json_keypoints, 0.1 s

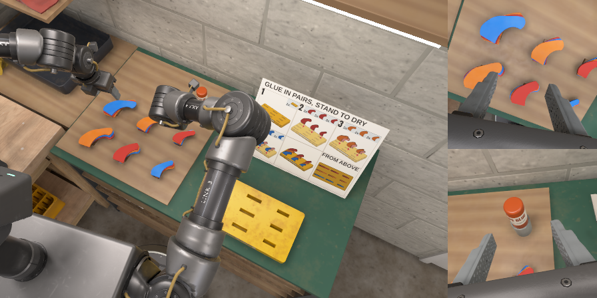R 652 -97 207, 74 -1 -68, -1 -100 0, 70. L 563 170 262, 21 0 -98, 0 -100 0, 61. Base. Camera 75 -356 1116, 43 12 -90, 29 -96 1
{"right": {"points": [563.5, -95.3, 288.2, 652.5, -51.6, 207.0, 651.4, -141.6, 207.3]}, "left": {"points": [538.7, 169.9, 378.9, 563.7, 129.2, 261.6, 563.3, 210.2, 261.4]}, "base": [0.0, 0.0, 0.000]}

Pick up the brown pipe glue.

{"right": {"points": [589.7, -84.6, 245.4, 681.6, -40.8, 167.5, 680.5, -130.8, 167.6]}, "left": {"points": [538.4, 169.8, 379.2, 563.2, 129.1, 261.9, 562.9, 210.1, 261.7]}, "base": [-0.1, 0.0, 0.000]}
